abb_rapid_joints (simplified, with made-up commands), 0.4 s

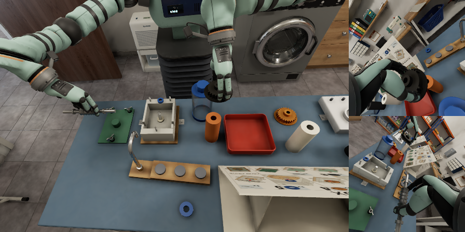R joints 74 54 -31 59 131 -108 -17, 617 -289 212, 0 0 -100, 36 93 0, 31, tips 14 9 105, 12 69 105, 5 38 53. L joints 100 49 -73 99 96 -104 115, 571 85 226, 0 0 -100, -99 -17 0, 57, tips 12 -5 105, 19 -74 106, 4 -74 105. Torso joints 225. Base. Camera 940 8 601, -59 -9 -80, -2 99 -10
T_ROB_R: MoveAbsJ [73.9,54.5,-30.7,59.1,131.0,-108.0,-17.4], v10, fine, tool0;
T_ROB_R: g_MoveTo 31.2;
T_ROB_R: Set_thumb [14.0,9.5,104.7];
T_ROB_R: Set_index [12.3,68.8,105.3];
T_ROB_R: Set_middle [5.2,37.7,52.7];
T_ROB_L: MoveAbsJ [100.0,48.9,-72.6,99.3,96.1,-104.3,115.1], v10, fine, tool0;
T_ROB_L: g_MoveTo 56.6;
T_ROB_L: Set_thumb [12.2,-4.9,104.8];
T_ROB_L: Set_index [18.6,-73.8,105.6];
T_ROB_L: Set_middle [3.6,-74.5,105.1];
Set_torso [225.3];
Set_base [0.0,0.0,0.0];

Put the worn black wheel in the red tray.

T_ROB_R: MoveAbsJ [73.9,54.5,-30.7,59.2,131.0,-108.0,-17.4], v10, fine, tool0;
T_ROB_R: g_MoveTo 16.1;
T_ROB_R: Set_thumb [13.0,21.5,103.7];
T_ROB_R: Set_index [13.4,58.1,104.4];
T_ROB_R: Set_middle [5.2,37.8,52.7];
T_ROB_L: MoveAbsJ [88.4,62.2,-64.4,99.9,90.8,-89.0,84.8], v300, fine, tool0;
T_ROB_L: g_MoveTo 41.6;
T_ROB_L: Set_thumb [14.5,-39.0,98.7];
T_ROB_L: Set_index [17.6,-50.2,102.6];
T_ROB_L: Set_middle [3.6,-61.9,103.0];
Set_base [0.0,-0.1,0.0];
